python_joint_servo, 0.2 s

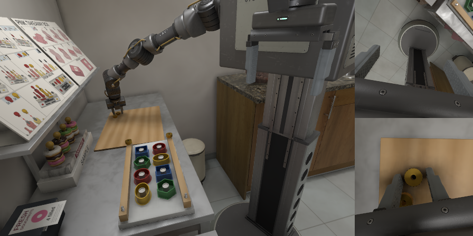R joints 54 60 -111 28 -43 6 1, 329 -858 27, -11 -44 -89, -97 25 0, 41. L joints 139 17 -115 143 -48 22 -146, 322 138 396, 0 0 -100, 0 -100 0, 110. Torso joints 894. Base. Camera 681 302 506, -52 -73 -44, -79 61 -8
right.servo_j([0.948, 1.047, -1.942, 0.487, -0.755, 0.100, 0.012])
right.gripper.move(0.041)
left.servo_j([2.429, 0.297, -2.010, 2.504, -0.831, 0.378, -2.546])
left.gripper.move(0.110)
torso.move(0.894)
base.move(0.000, 0.000, 0.000)

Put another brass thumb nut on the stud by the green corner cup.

right.servo_j([0.940, 1.035, -1.946, 0.463, -0.751, 0.113, 0.011])
left.servo_j([2.428, 0.297, -2.010, 2.504, -0.831, 0.377, -2.547])
